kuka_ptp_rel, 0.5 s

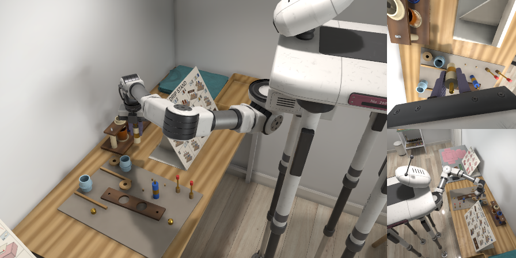R joints -56 110 98 107 73 78 28, 721 23 211, 0 0 -100, -97 -24 0, 24. Torso joints 685. Base. Camera 217 1004 1126, 20 -74 -64, -96 -28 1

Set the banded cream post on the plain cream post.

PTP_REL {A1 18.13, A2 -2.02, A3 3.66, A4 -25.08, A5 -2.45, A6 4.51, A7 -10.00}
GRIP(0.4)
